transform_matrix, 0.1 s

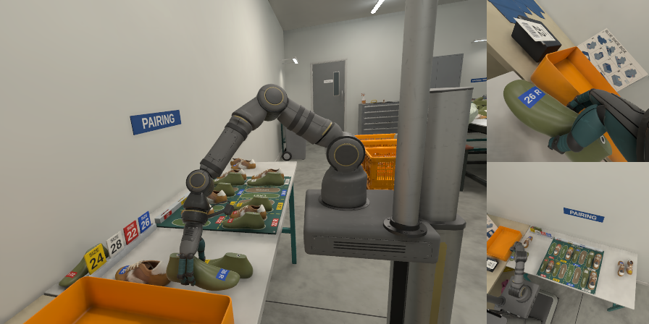R 424 323 73, 0 0 -100, 4 100 0, 44, tips 12 7 105, 17 64 105, 3 64 105. Base. Camera 150 776 464, 27 -93 -24, -96 -25 -9
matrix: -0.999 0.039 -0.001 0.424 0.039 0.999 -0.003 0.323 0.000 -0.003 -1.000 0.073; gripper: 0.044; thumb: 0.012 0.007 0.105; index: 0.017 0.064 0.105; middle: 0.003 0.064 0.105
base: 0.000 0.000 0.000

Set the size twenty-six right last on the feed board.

matrix: -0.981 0.195 -0.011 0.421 0.195 0.981 -0.021 0.272 0.007 -0.022 -1.000 0.112; gripper: 0.029; thumb: 0.014 0.034 0.100; index: 0.017 0.047 0.101; middle: 0.003 0.054 0.102
